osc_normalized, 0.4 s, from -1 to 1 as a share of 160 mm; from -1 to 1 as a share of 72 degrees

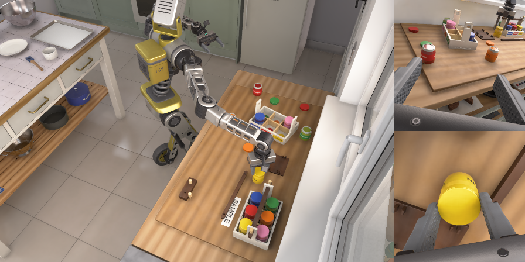R 69 -764 81, 0 0 -100, -94 33 0, 50. L 335 8 204, 3 -99 -17, -100 -3 0, 90. Base. Camera -582 -1406 1328, 32 59 -74, 86 -51 -4

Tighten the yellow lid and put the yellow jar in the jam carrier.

[0.001, 0.000, -0.003, 0.002, 0.000, -0.628, 0.28, 0.000, 0.000, 0.000, 0.000, 0.000, 0.000, -0.65, 0.000, 0.000, 0.000]
